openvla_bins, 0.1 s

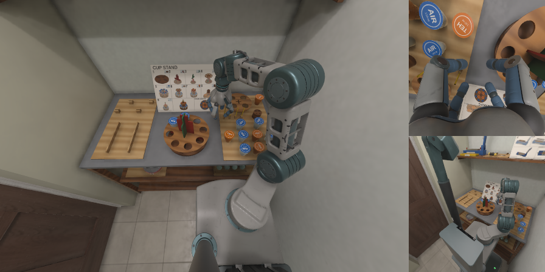R 80 -134 758, 0 54 84, -88 -41 26, 62, tips 0 -40 157, 41 0 158, 0 41 157, -41 0 158. Base. Camera 731, 0 -55 -84

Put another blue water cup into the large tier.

144 138 125 128 133 136 99 128 128 128 128 128 128 128 128 128 128 128 128 128 128 128
